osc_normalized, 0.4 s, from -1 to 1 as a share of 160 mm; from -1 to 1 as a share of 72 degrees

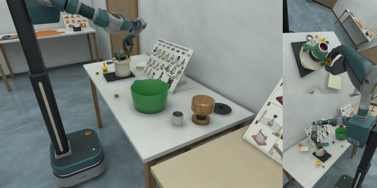R 545 52 940, -1 0 -100, -57 82 0, 21, tips 15 29 125, 24 65 125, 6 64 125, -10 40 66, -21 39 59. Base. Camera 29 -1288 1333, 36 80 -48, 90 -43 -4

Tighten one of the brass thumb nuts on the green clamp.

[-0.012, -0.003, -0.008, -0.009, -0.004, -0.455, 0.93, 0.010, 0.082, -0.021, -0.006, -0.053, -0.008, -0.003, -0.050, -0.013, 0.001, -0.001, -0.030, 0.005, 0.006, -0.016, 0.000, 0.000, 0.000]
